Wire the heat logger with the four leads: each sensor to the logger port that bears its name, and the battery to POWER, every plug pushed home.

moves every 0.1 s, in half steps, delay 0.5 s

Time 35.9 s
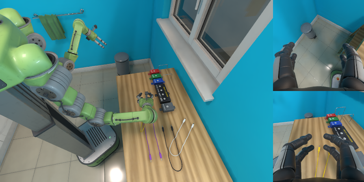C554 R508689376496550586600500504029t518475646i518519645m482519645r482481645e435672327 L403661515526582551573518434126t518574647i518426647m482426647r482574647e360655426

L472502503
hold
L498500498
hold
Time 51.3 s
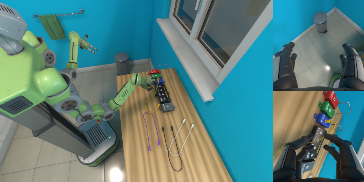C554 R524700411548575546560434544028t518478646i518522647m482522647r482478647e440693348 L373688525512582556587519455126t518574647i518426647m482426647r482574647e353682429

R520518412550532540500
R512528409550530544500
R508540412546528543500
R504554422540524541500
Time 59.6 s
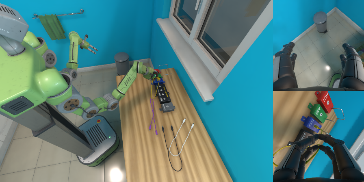C554 R530695431554574540549434557000t518496645i518505645m482508646r482493647e446685360 L373688525511582556587519455126t518574647i518426647m482426647r482574647e353683429

R492530503546514559500
R496538502541512565500
R500546502537510566500
R498556504528506553500
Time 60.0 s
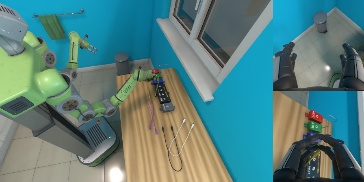C554 R524696434543564563574435516000t518496645i518505645m482508646r482493647e442690352 L373688525511582556587519455126t518574647i518426647m482426647r482574647e353682429

R493566507517502532500
R492564499506500515500
R492554481
R493542469
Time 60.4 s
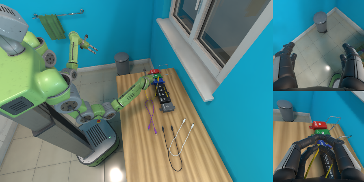C554 R522703436526555579595471490000t518496645i518505645m482508646r482493647e443691347 L373688525511582556587519455126t518574647i518426647m482426647r482574647e353683429

R491538471
R496532481
R497524488m500457466
R499514492t500524484i500464473m500462472r500538471
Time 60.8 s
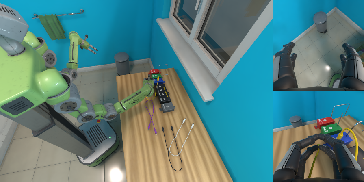C554 R521715437513550586599500485000t518496645i518505645m482508646r482493647e445692346 L373688525511582556587519455126t518574647i518426647m482426647r482574647e353683429

R497514494t500509494i500483489m500480488r500520488
Rt500492500i500506499m500502498r500497498
Rt500486501i500514501m500510500r500490500
Rm500511501r500488501
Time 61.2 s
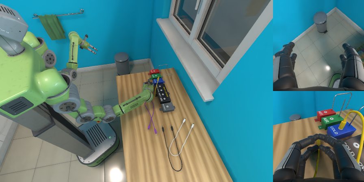C554 R520723432513550586599500485000t518496645i518505645m482508647r482493647e442694344 L373688525511582557587519455126t518574647i518426647m482426647r482574647e353683429

Rm500511501r500489501
Rt500498501m500509501r500492501
Rr500494501
Rt500501500m500504501
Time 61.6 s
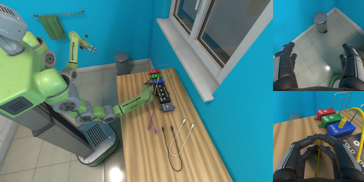C554 R520724431513549586599500485000t518493645i518505644m482508646r482493646e442695343 L373688525511582556587519455126t518574647i518426647m482426647r482574647e353683429

Rt500501500m500502501r500498501
Rt500501500i500499501m500500501
Ri500499500r500500501
Rt500498500i500501500m500501500r500499500
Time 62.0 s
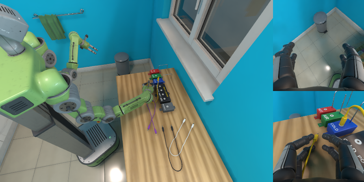C554 R520725431513550586599500485021t518481646i518518646m482519646r482482646e442695343 L373688525511582556587519455126t518574647i518426647m482426647r482574647e353683429

R496500500500504500500i500502500m500501500r500498500
R490500501498510500500
R483498504498520500500r500499500
R479498506498528500500m500498500
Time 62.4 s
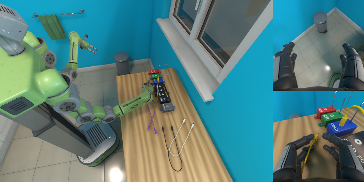C554 R520725431513550586599500485020t518482647i518518647m482521647r482479647e442695343 L373688525511582556587519455126t518574647i518426647m482426647r482574647e353683429

R479498508500530500500
R483498512502530500500m500497500
R489498513502526500500r500501500
R495498511502518498500m500498499
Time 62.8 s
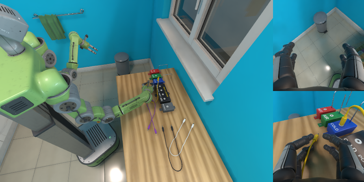C554 R519725431516550585598500482023t518480647i518519647m482523647r482479647e440695343 L373688525511582556587519455126t518574647i518426647m482426647r482574647e353683429

R497498506502510498500
hold
hold
hold
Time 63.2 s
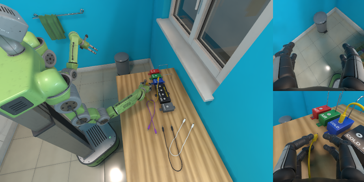C554 R516725433532551580593500463024t518480647i518520647m482521647r482479647e431698341 L373688525511582556587519455126t518574647i518426647m482426647r482574647e353683429

hold
hold
R500494496504510519500t500497500i500504500m500504500r500497500
R501490492506520537500t500495500i500505500m500506500r500495500
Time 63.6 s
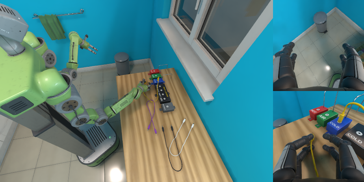C554 R515725434539550577589500455024t518480647i518520647m482519646r482480647e428698340 L373688525511582556587519455126t518574647i518426647m482426647r482574647e353683429

R499488490507532549500r500496500
R495488487508538557500
R491490487507544561500
R492490485506544559500
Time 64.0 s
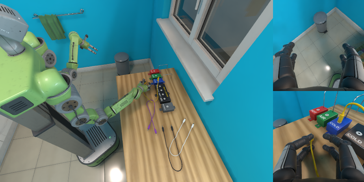C554 R515725434539550577589500455024t518480647i518520647m482519646r482480647e428698340 L373688525511582556587519455126t518574647i518426647m482426647r482574647e353683429

R489492487505540551500
R491494489504534541500
R493498493503522525500
hold
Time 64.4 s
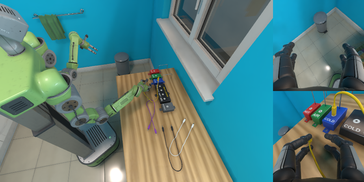C554 R515723432537559572574529439033t518475647i518524647m482525646r482475647e430696342 L373688525511582556587519455126t518574647i518426647m482426647r482574647e353683429

hold
hold
hold
hold
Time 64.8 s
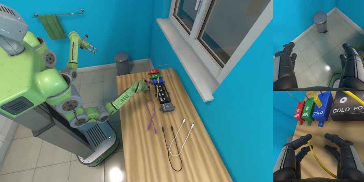C554 R513722430533570564538552424033t518475647i518525647m482525646r482475647e432693344 L373688525511582556587519455126t518574647i518426647m482426647r482574647e353683429

hold
R501498508497490488500t500501500i500499500r500501500
R502498518497482475500t500509497i500487496m500488497r500513496
R499498524496476463500t500502500i500498500m500499500r500502500
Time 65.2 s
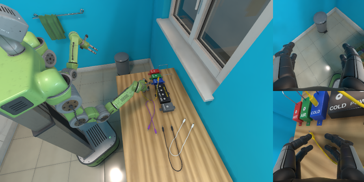C554 R513722429532570563533554423033t518475647i518525647m482525646r482475647e432693344 L373688525511582556587519455126t518574647i518426647m482426647r482574647e353683429

R497498524495472457500t500506498i500491497m500492498r500509497
R498498522493472455500t500498502i500504502m500503502r500496502
R498498520493472455500t500498501i500504501
R498500522491474453500
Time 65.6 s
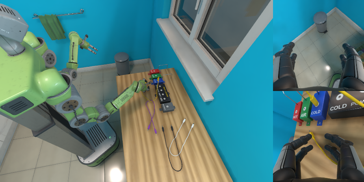C554 R513722430533570564537553423033t518475647i518524647m482525646r482475647e432693344 L373688525511582556587519455126t518574647i518426647m482426647r482574647e353683429

R498504522491476453500
R498508520492478459500r500499500
R498514516494482467500t500503500i500498500m500497500r500503500
R501518510496490481500t500503499i500496499m500495498r500506498
